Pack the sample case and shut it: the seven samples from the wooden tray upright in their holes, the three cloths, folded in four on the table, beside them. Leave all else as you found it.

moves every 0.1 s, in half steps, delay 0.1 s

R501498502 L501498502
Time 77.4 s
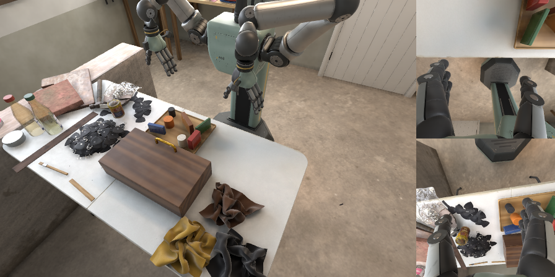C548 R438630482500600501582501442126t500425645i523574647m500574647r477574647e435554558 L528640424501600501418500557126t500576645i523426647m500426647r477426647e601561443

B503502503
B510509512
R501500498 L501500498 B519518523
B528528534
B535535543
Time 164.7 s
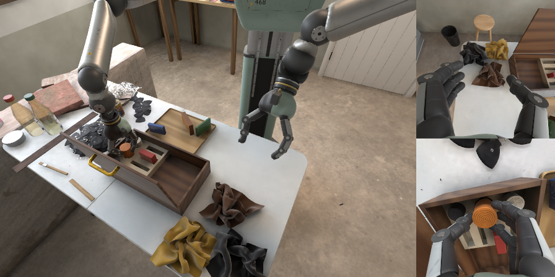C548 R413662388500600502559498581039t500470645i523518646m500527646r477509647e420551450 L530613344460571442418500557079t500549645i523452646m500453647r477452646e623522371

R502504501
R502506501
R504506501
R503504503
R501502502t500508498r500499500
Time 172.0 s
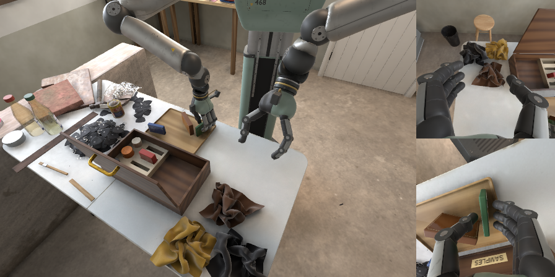C548 R487666423500600500571500429028t500476645i523522646m500522646r477521646e424564446 L530613344460571442418500557079t500549645i523452646m500453647r477452646e623522371

Rt500503500i500497500m500497500r500497500
Rt500505500i500495500m500496500r500496500
Rm500495500r500496500
R502498501t500505500i500495500m500496500r500495500
Rt500505500i500495500m500496500r500496500
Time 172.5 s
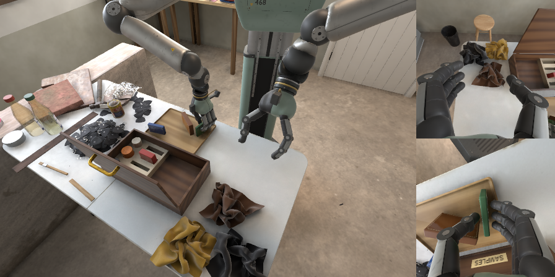C548 R487666423500600500571500429020t500480645i523517646m500518646r477518646e424564447 L530613344460571442418500557079t500549645i523452646m500453647r477452646e623522371

Ri500495500m500495500r500495500
Rt500504500i500495500r500495500
Rt500504500i500495500m500495500r500495500
Rt500502500i500495500m500495500r500495500
Rt500499500i500500499m500495500r500501500
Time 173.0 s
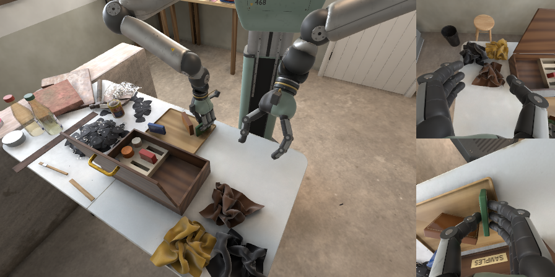C548 R487666423500600500571500429010t500485645i523512647m500512647r477512647e424564446 L530613344460571442418500557079t500549645i523452646m500453647r477452646e623522371

Rt500502499i500499499m500500499r500499499
Rt500507497i500497499m500499499r500497499
Rt500512495i500494498m500497498r500494498
Rt500512495m500495498
Rt500511496i500494498r500494498
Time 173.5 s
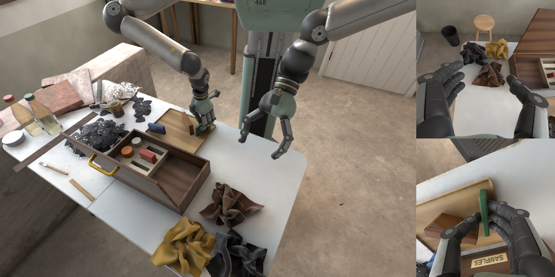C548 R487666423500600500571500429008t500486644i523511647m500511646r477511647e424564446 L530613344460571442418500557079t500549645i523452646m500453647r477452646e623522371

hold
hold
R502494501
R502490501
R501482502
R501476502
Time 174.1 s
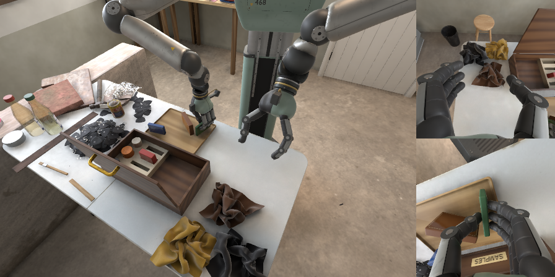C548 R487665423500600500571500429008t500486644i523511647m500511646r477511647e424564446 L530613344460571442418500557079t500549645i523452646m500453647r477452646e623522371

R502482501
R502492501
hold
hold
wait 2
R504470501
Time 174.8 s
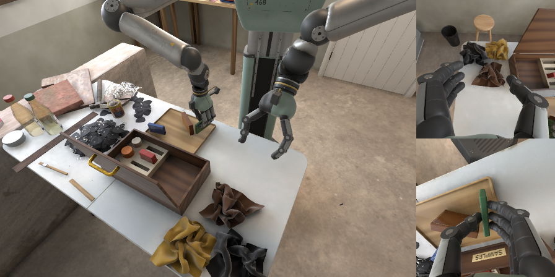C548 R487662423500600500571500429008t500486644i523511647m500511646r477511647e424562447 L530613344460571442418500557079t500549645i523452646m500453647r477452646e623522371

R502440501500502500500e497460489
R494428494500514500500t500509496i500493497r500493497e493436488
R483430487500528500500e490430497
R464450473500534500500e487448517
R446470458500536500500
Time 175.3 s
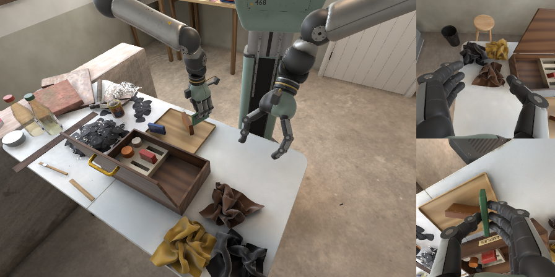C548 R485647421500600499560500420008t500486644i523511646m500511646r477511646e422551446 L530613344460571442418500557079t500549645i523452646m500453647r477452646e623522371

R437484452500534500500
R436490449500534500500
R438494450500534500500
R438494450499536502500
R440496450498536501500
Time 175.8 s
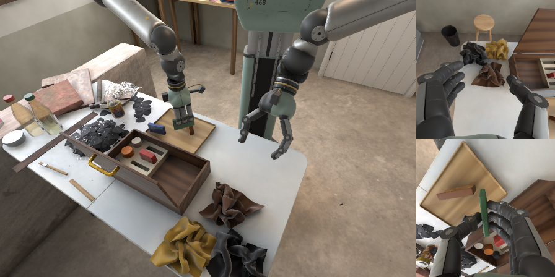C548 R468644407500600500532500405008t500486644i523511646m500511646r477511646e418546454 L530613344460571442418500557079t500549645i523452646m500453647r477452646e623522371

R438496450498534501500
R438496450498534501500
R438498450499534502500e504494487
R438500450500534500500e506492479
R440498450498534499500
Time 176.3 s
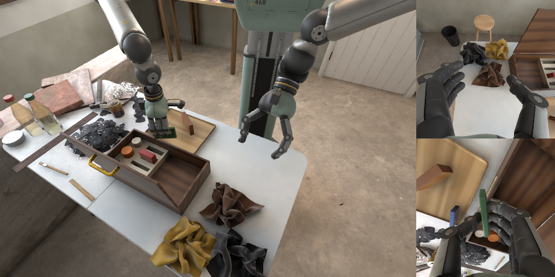C548 R450644393499600499499499400008t500486644i523511646m500511646r477511646e418545454 L530613344460571442418500557079t500549645i523452646m500453647r477452646e623522371

R439500452498534501500
R437500452498536501500
R437504452499534502500
R443508453499534502500
R450522460498534501500
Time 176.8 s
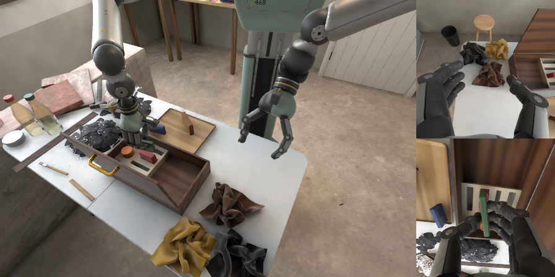C548 R433645379499600499467498406008t500486644i523511646m500511646r477511646e421545448 L530613344460571442418500557079t500549645i523452646m500453647r477452646e623522371

R461536469498532501500
R480542483500520500500
R495538496
R501532502498500501500
R503526503
